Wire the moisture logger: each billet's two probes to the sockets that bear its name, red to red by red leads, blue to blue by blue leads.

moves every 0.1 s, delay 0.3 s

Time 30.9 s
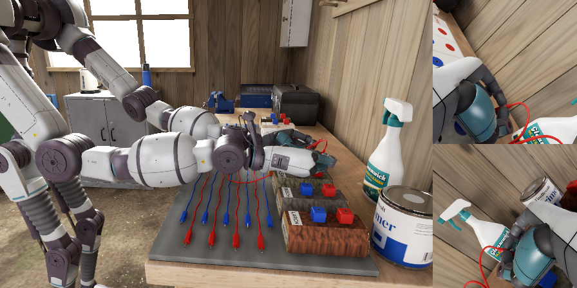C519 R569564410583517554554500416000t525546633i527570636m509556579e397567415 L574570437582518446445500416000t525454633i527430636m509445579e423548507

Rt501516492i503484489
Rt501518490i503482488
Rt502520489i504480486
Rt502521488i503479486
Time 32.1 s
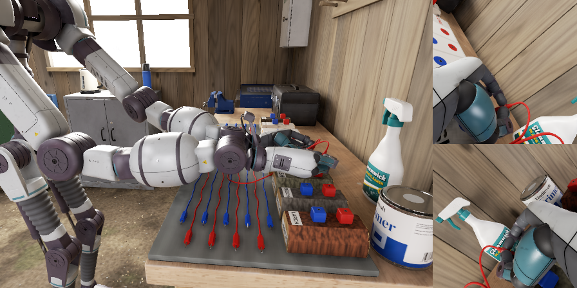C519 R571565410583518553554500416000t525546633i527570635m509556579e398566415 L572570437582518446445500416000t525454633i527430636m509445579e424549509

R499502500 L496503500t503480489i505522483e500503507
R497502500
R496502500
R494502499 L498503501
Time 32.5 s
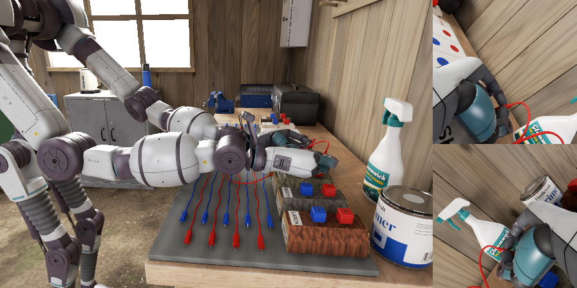C519 R570565410583517553554500416000t525546633i527570635m509556579e398566415 L571570437582517446445500416000t524453633i527430637m509445579e424549512

R494502499
R494503498i505479484
R495503498
hold
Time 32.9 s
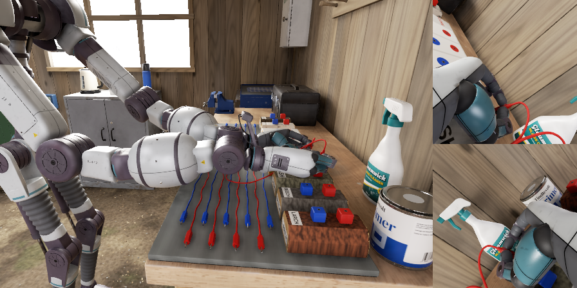C519 R569565411583517554554500416000t525547633i527571636m509556579e396567415 L571570437582517446445500416000t524453633i527430637m509445579e424549512

hold
hold
hold
R496503497 L497502502501499503500
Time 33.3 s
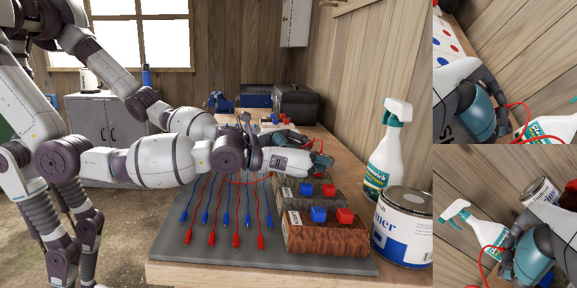C519 R568565410583517554554500416000t525547633i527571636m509556579e396568415 L571570437582517446445500416000t524453633i527430637m509445579e424549512

R495503496500500502500 L496502503503500505500e500503510
R494503495499500503500 L495502505504500506500e503501513
R495502495 L496501505504500506500e504500512
R495503495 L496501504504500506500i505523482e504499511
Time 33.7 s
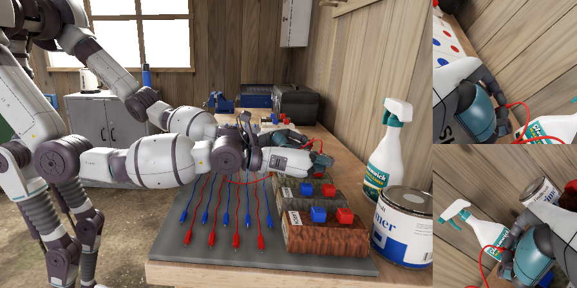C519 R567565410583517554555500416000t525547633i527571636m509556579e395568414 L570570437582521446445500416000t524454633i527430637m509445579e424550514

R495503494499501502500 L496502505504500506500e504499511
R495504495 L496502505503500505500e504498511
R495504496 L496503504503500504500e504498510
L497503503502500503500
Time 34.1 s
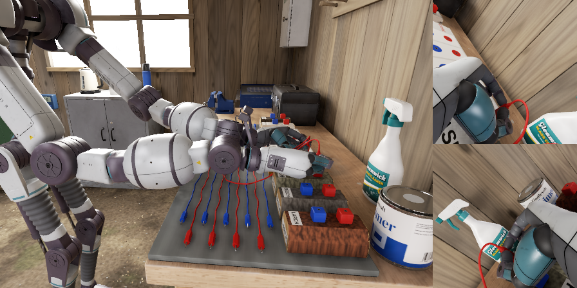C519 R566565409582520553554500416000t525546634i527571636m509556579e394569414 L569570438580530448445500416000t525454634i527430637m509445579e426549518

hold
hold
hold
hold
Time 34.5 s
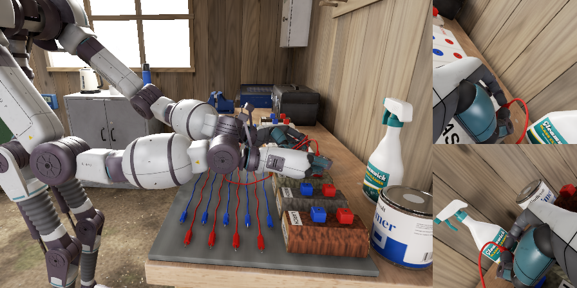C519 R566565408582520553554500416000t525546634i527571636m509556579e394569413 L569571439579533448445500416000t525455634i528430636m509445579e427548520

hold
hold
hold
R498505499 L496504502
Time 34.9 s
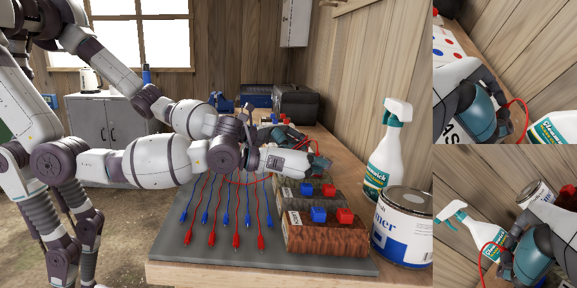C519 R566565408582520553554500416000t525546634i527571636m509556579e394569413 L569571439579533448445500416000t525455635i528430636m509445579e427548520

R498507499 L496506502
R498509499 L496508501e500501503
R499511499 L496509501e502499504
R500513499 L498511501e502500503
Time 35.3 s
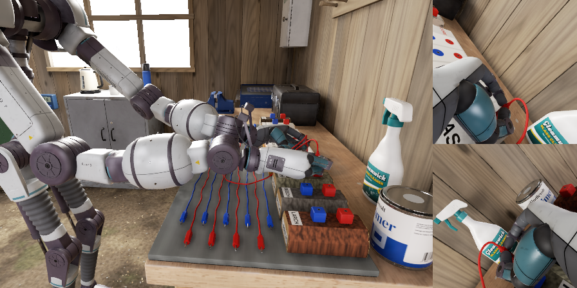C519 R566565408583520553554500416000t525546634i527571636m509556579e394569414 L569571439579533448445500416000t526455635i528430636m509445579e427548520

R500513499 L499513500e501502501
R499514499 L499514500e501502502
R499514499t501522486i504479486 L499512500t500477485i504521485e503500503
R499514499 L500512499e502501502
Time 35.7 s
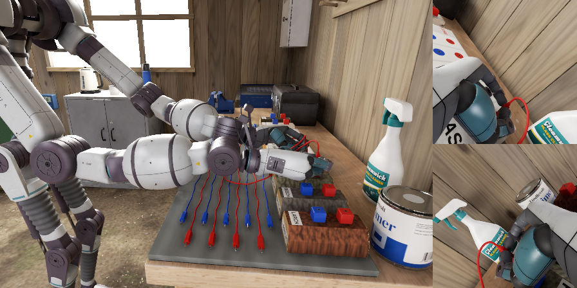C519 R566567408583520553554500416000t528546634i527571636m509556579e394568414 L569572440579533448445500416000t528455634i528430636m509445579e428547520

R499512499 L500512499e500502500
R499509498 L499511500e499503500
Le499503501
hold
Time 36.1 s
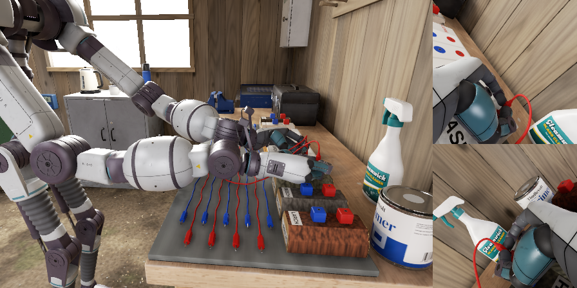C519 R566569408582521553554499416000t528547634i528571636m509556579e395568414 L569574439579534448445500416000t530455634i528430636m509445579e429546520

hold
R500504498 L500505500
R500501498 L500501500
R500500498 L500500500
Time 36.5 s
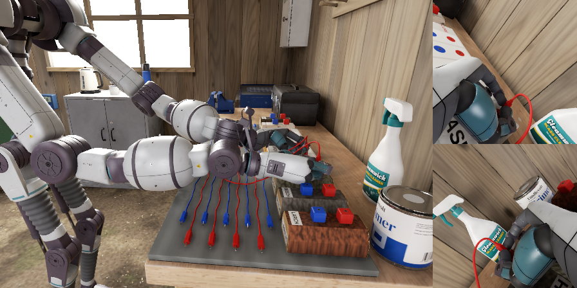C519 R567569408582522553554499416000t528547634i528571636m509556579e395568414 L569574439579534448445501416000t530455634i528430636m509445579e429546520

hold
hold
hold
hold
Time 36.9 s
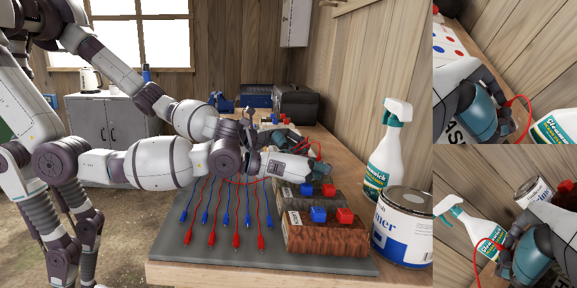C519 R567569408582522552554500416000t528547634i528571636m509556579e394569414 L569573439579534448445500416000t528455634i527430636m509445579e430546521

hold
hold
hold
hold
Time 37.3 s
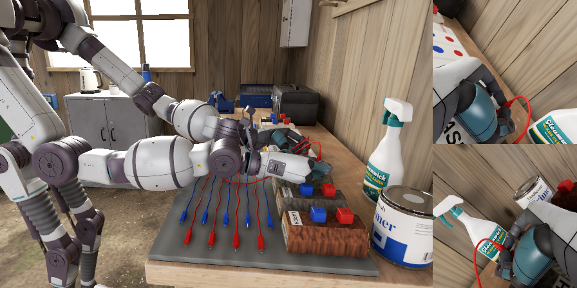C519 R567569408582521553554500416000t527546634i527571636m509556579e394569415 L570573439579534448445500416000t527455634i527430636m509445579e430546521

hold
hold
R499501499t501519488i503482488 L498505501t501480488i504519488
R499499499500499500500t500508496i501492496 L499503501t500491496i501508496
R500488500t500499500i499500500 L500493501t500501500i501500500
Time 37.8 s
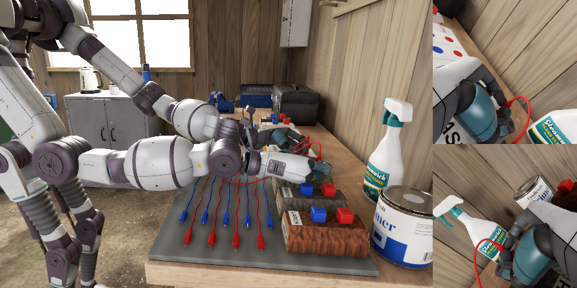C519 R567569408582521553554500416000t527546634i527571636m509556579e394569415 L570572439579533448445500416000t528455634i527430636m509445579e430546521

R500477500i499501500 L500483500i500499500
R500479501t501499500 L500484500t500501500
Rt501499500i500502500 Lt500501500i499499500
Rt499496500i499504500m500499506 Lt500503500i500497500
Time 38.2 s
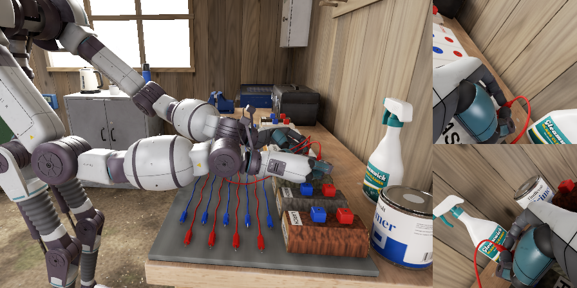C519 R567563408582520553554500416000t526545634i527571636m509556579e395568414 L570568439579534448445500416000t527455634i527429637m509445579e430545521

Rt498503499i500497499m500498514 Lt497497499i501503499m500501514
Rt498506499i501494499 Lt497494499i501507499
Rt499506499i501494499 Lt497494499i500506499
Rt499505500i500495500 Lt499495500i500504500
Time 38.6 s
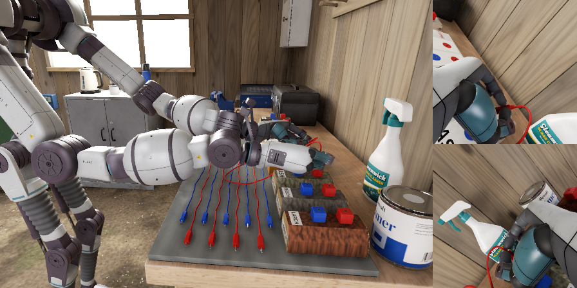C519 R567563409582521553554500416001t526543634i527574636m509555582e395568414 L570568439579534448445500416001t527457634i527427637m509445579e430545522

Rt500503498i500496498 Lt500499500i500501500
R500504500t501512493i502488493m500500497 L501503500t501493496i502508495m500500498
R501506501t503520487i504480487m500499496 L502505499t503485490i504517489m500501496
R501507501t504523485i505478485 L502506499t502488493i503514492
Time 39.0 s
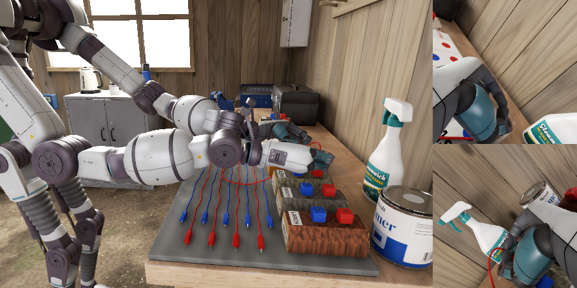C519 R567562409582521553554500416000t524548634i527569636m509554593e395568414 L570567439579534448445500416000t524451634i527433636m509446593e430545522

R501509501t503522487i504479487m500500496 L501506498t501492496i501509495m500500496
R501510499t503522486i504479486m500500496 L501506500t501497498i501504498m500500496
R500512498t503521487i504480487m500500496 L501506501t500500499i500501499m500500496
R499513498t502518489i503483489m500500496 L501506501m500500496
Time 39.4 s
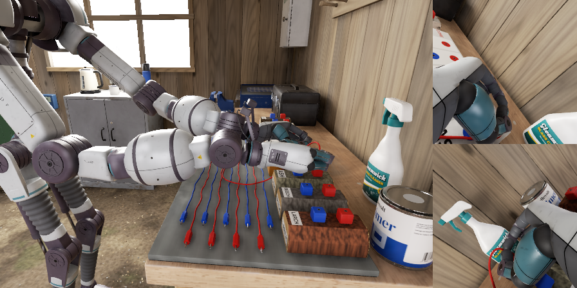C519 R567562409582520553554500416000t525549633i528567635m509553589e396567414 L570569439579534448445500416000t524450633i528435635m509446589e430545520

R499513499t501516491i502485491m500500496 L500505500t500500499i501500499m500500497
R499515500t501513493i502487493m500501497 L500505498m500499498
R498516500t500510494i501490494m500501499 L500504497m500499500
R499515501t499508496i499492496m500501501 L502502497t500499500i500501500m500499501
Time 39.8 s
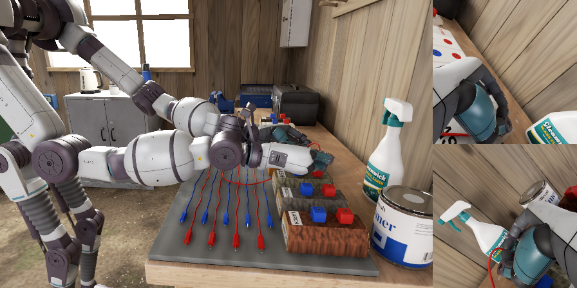C519 R567563409582520553554500416000t525549633i528567635m509554583e395567414 L570571439579534448445500416000t524452632i528435635m509446584e430545520

R501514502m500500503 Lm500500502
R501513501
R501513500t498509495i502489494 L503499500
Li500502499
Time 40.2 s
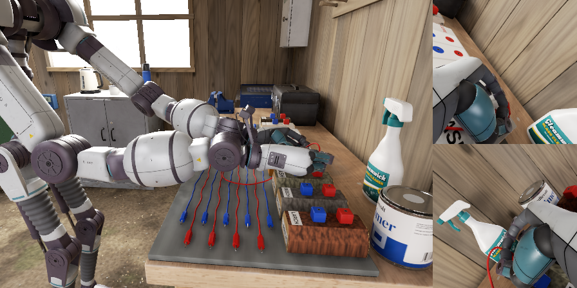C519 R567564409582520553554500416000t528550633i528569636m509555583e395568414 L569573439579534448445500416000t524452632i528434635m509445584e429545519

L503499500
Rt497511494i501488493 L503500500
Lt500498500e503497502
hold
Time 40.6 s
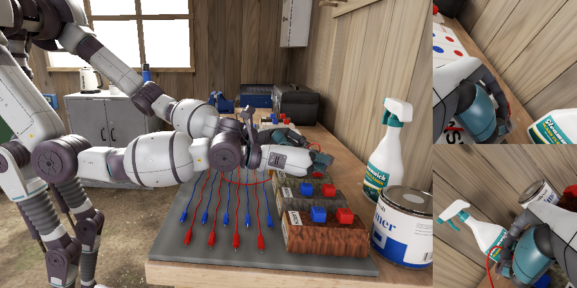C519 R567564409582520553554500416000t529550633i529568636m509554584e395568414 L570573439579534448445500416000t524452633i528435635m509445585e429546519

Rt497512493i501486492m500500499
hold
Rt498513493i502485492
L503501499
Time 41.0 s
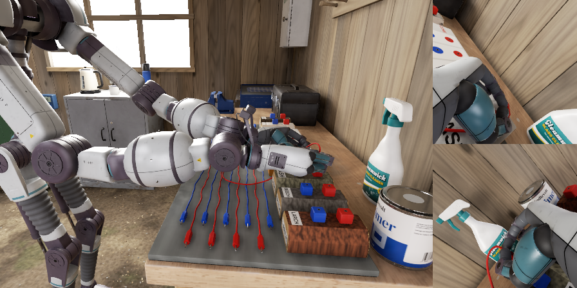C519 R567564409582520553554500416000t528550633i529569636m509554584e395568414 L570572439579534448445500416000t524451633i528435635m509445585e430545520

Rt499514492i503484491m500501499 L504501498
hold
Rt499515491i503484490
Rt499514492i503485491
Rt499511494i503487493 Lt500499499
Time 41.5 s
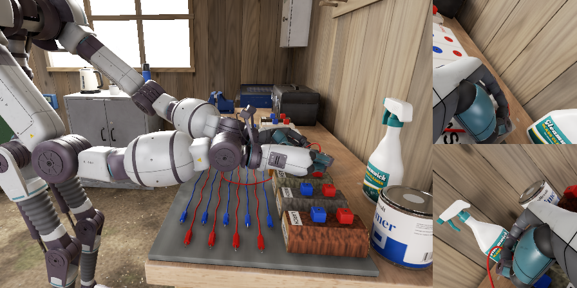C519 R567564409582520553554499416000t528550633i527568636m509555583e395568414 L570572439579534448445500416000t524451633i528435635m509445585e430544519

Rt497509496i500490495m500500501
R502512501t496507497i499491496
Rt495508496i498491495m500499502 L502500500e504496503
R502514500 L502498500e505496504
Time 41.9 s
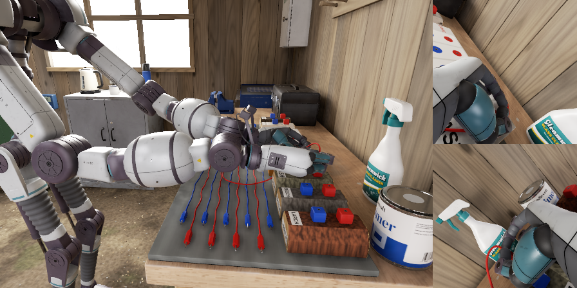C519 R567564409582520553554500416000t529550633i530568636m509555583e395568414 L570572439579534448445500416000t524452633i528435635m509445585e430544519

R501515499 L502496500e503498503
R500515499t498510495i502489494 L502495499e502500503
R499516500 L502492499
R499516501 L502490499
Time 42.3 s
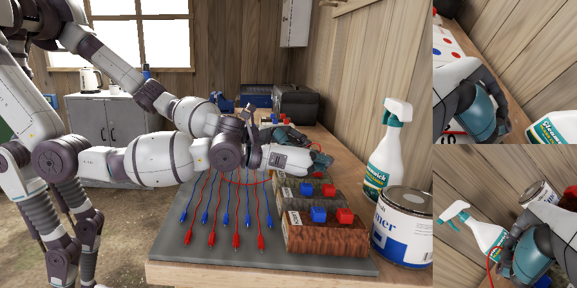C519 R567564409582520553554499416000t528549633i527568636m509554585e396567414 L570570439579534448445500416000t524452633i528435635m509445585e431543521

R500516502t498511494i502488493 L503489500
L503492500
R500516501t499512493i503487492m500500499 L502495499
L502498499
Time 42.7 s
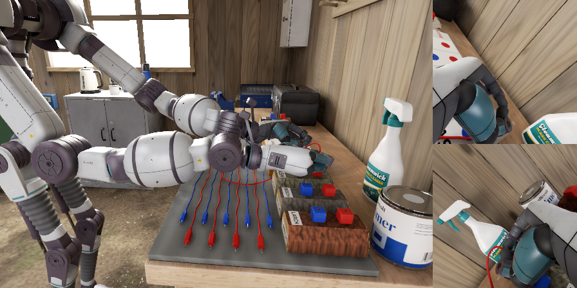C519 R567564409582520553554499416000t528549633i527569636m509554585e395568414 L570565439579534448445500416000t524452633i528435635m509445585e432543522

Rt499513493i503486492
hold
R501513501t496514492i499485491m500501499
R501513500t497515492 L502501500
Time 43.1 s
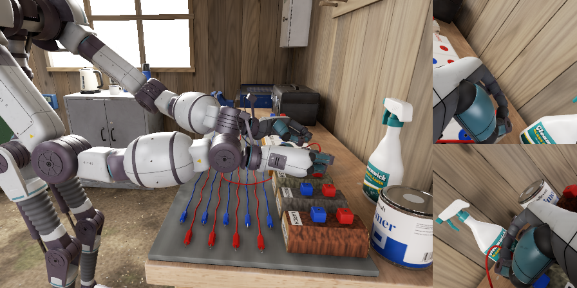C519 R567565409582520553554500416000t530550633i531568636m509554584e395568414 L570564439579534448445500416000t524452633i528435635m509445585e432543522

R501509500i500484491m500501498 Lt501501500i500498500m500500502
R501506500t497513493i498486492m500500498 Lt500505500i499493500m500500506
R502506500t496508495i499490494m500500501 Lt500508500i498490500m500500507
Rt496499498i498499497m500499506 Lm500500506
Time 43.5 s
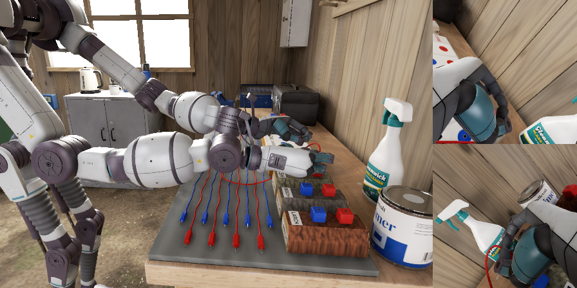C519 R567564409582520553554500416000t530550633i531568636m509555583e395568414 L570564439579534448445500416000t524452633i528434635m509446585e432543523

R501506501t494494500i493507500m500500508
Rt495493500i496508500m500501508
Rt495493501i497508501m500500506
Rt497495501i497507502
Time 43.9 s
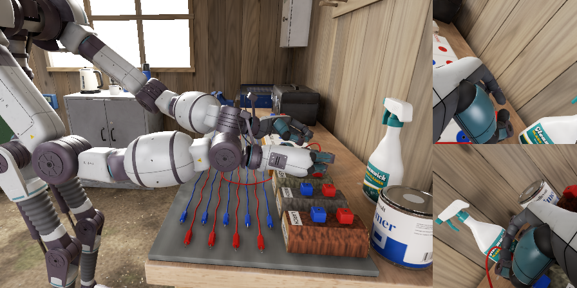C519 R567564409582520553554500416000t527547632i528570634m509555588e395568414 L571563439579534448445500416004t524459633i527425635m509446593e433543523

Rt500499500i497506502
Rt501499500i499501500 Lt500499500
Rt501499500i500500499
hold
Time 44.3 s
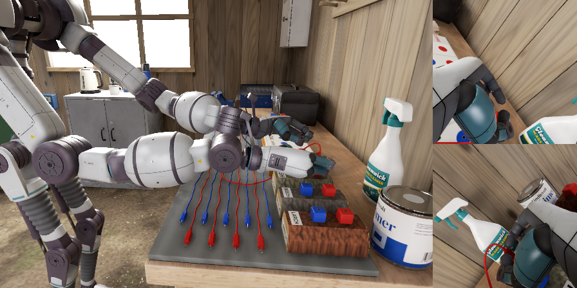C519 R567566409582521553554500416005t523541633i526577636m509554593e395568414 L571564439579534448445500416004t524460633i526425635m509446593e433543523

R496503498i500499500
R492501495
R487499492
R484495490
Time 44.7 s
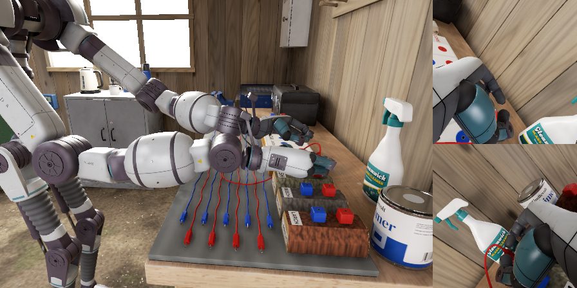C519 R566565408582521553554500416006t524540633i526577635m509554593e395568414 L571563439579534448445500416004t524459633i526425635m509446593e433543523

R486492492 L499500500503502500500
R490489494 L498497501507505501500
R489485495500501501500e492503493 L498496502510508501500
R486483494499501502500t500502500i500499500e490504493 L497497503513511501500
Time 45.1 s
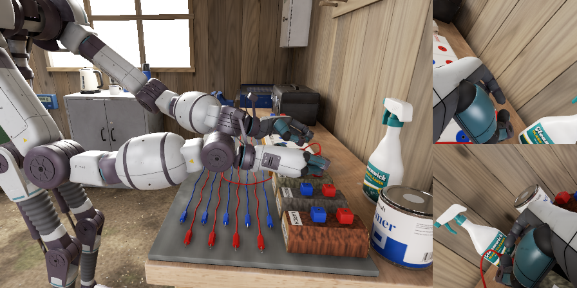C519 R561562405582521553554500416006t524540633i526577635m509554593e390571411 L571563438578535448444501417004t524459633i526425635m509446593e433543523

R483483493498501503500t500502499i500498499m500500499e489503489 L496498503514512501500
R482482492499501503500t500501500i500499500m499500500e488502483 L496497502514512500500
R480484491499502503500e487502484 L496497502514512500500
R480488491498502503500m500500501e487504489 L495498502514512501500
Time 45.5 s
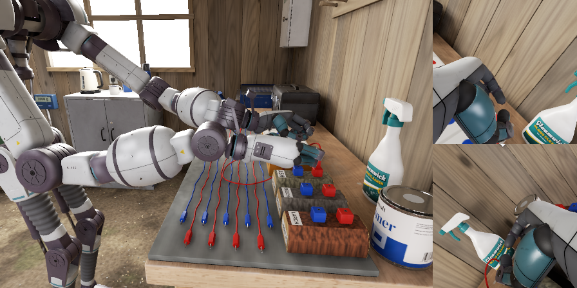C519 R555554402582524552553501415004t524541633i526576635m509554593e386572408 L569561439570545445433515427004t524459633i526424635m509446593e435541532

R480486491498501503500 L495497502513512501500
R478488492499501503500 L495498502513512501500e511483523
R477489492499502503500 L496498503514512501500e512480522
R478489491498502503500e489505502 L496496503514513501500
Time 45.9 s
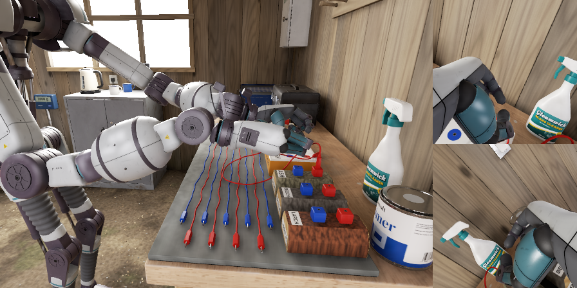C519 R547547398583528549550501414004t524541633i526576635m508554593e381574402 L567560440560557444422528444004t524459633i526424635m509446593e438537542

R477490491498502504500e489505502 L495498502514513502500
R477492492498501504500e488504497 L495497501514512502500
R477492491499502503500e487504493 L495498502514512501500
R476493490499502503500e486503492 L495498501514512501500
